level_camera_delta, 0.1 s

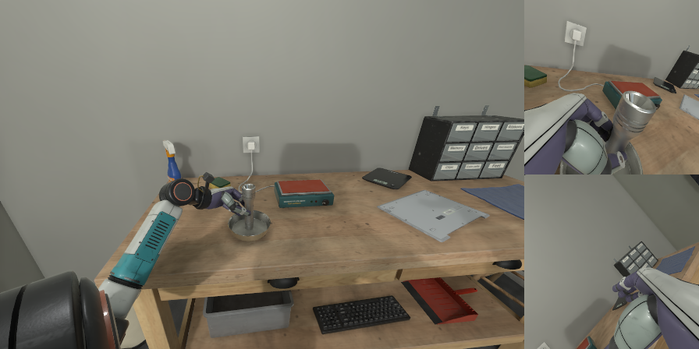R 442 165 177, -57 8 82, 80 -17 57, 93, tips 15 -10 122, 21 103 119, 4 105 123, -13 105 119, -28 101 98. L -45 364 563, 82 56 -11, -10 -4 -99, 20, tips 15 -28 122, 22 -63 123, 5 -64 123, -12 -57 119, -28 -60 108. Camera 455, 0 40 92, 100 0 0

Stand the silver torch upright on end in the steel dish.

R500500500 L500504500500500500485t506468485i499518495m500508497r500502499l500499500
